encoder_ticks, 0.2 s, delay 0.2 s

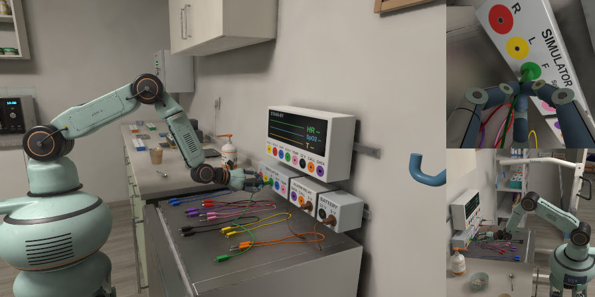R joints 105 59 99 160 51 -104, -172 -728 70, -1 -95 -31, -87 -15 48, 4, tips 0 -10 147, 8 5 146, -9 5 147. Torso joints 281. Base. Camera -1095 -196 483, 90 -36 -24, -38 -93 0
3239,2723,3172,3863,2633,860,4,0,-10,147,8,5,146,-9,5,147,281,0,0,2048

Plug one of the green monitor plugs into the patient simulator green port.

3238,2721,3155,3858,2616,868,0,0,-7,145,5,3,145,-5,2,144,281,0,0,2048
